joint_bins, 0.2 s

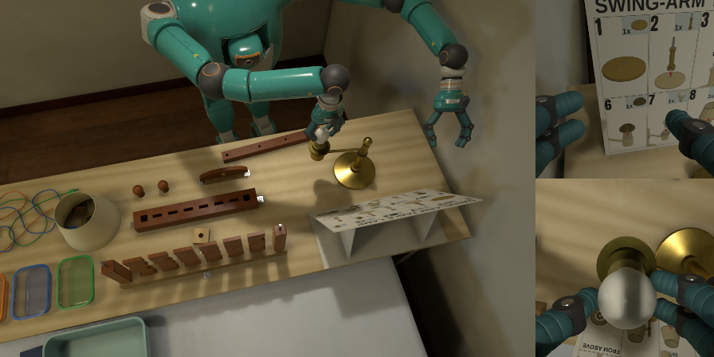R joints 110 19 -65 54 93 -102 -32, 527 54 274, 0 0 -100, -3 100 0, 35, tips 0 -26 145, 12 26 146, -12 27 147. L joints 77 70 -53 67 -80 46 -107, 715 362 272, 72 -34 -61, -43 -90 0, 60, tips 0 39 145, 12 -38 147, -12 -38 147. Torso joints 473. Base. Camera 983 -358 1217, -38 20 -90, 45 89 0

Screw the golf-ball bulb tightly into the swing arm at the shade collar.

127 128 131 129 126 127 218 41 128 128 128 128 128 128 128 128 128 128 128 128 128 128 128 128 120 128 128 128 128 128 128 128 128 128 128 128 128 128
